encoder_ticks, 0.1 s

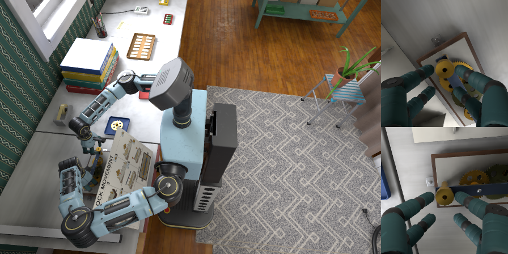R joints 78 14 -94 72 -100 79 152, 543 -36 97, 0 0 -100, 5 100 0, 28, tips 19 -22 131, 19 22 131, -19 22 131, -19 -22 131. L joints 93 35 -114 93 90 -67 -151, 511 152 95, 0 0 -100, 87 -49 0, 28, tips 19 22 131, 19 -22 131, -19 -22 131, -19 22 131. Torso joints 738. Base. Camera 59 430 1166, -1 -53 -85, -99 -9 7
2940,2212,976,2866,913,2949,3773,28,19,-22,131,19,22,131,-19,22,131,-19,-22,131,3104,2448,748,3111,3068,1290,324,28,19,22,131,19,-22,131,-19,-22,131,-19,22,131,738,0,0,2048

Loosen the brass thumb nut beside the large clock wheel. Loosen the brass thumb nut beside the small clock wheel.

2939,2216,978,2869,909,2952,3865,28,19,-22,131,19,22,131,-19,22,131,-19,-21,131,3101,2457,753,3118,3064,1288,227,28,19,21,131,19,-22,131,-19,-21,131,-19,21,131,738,0,0,2048
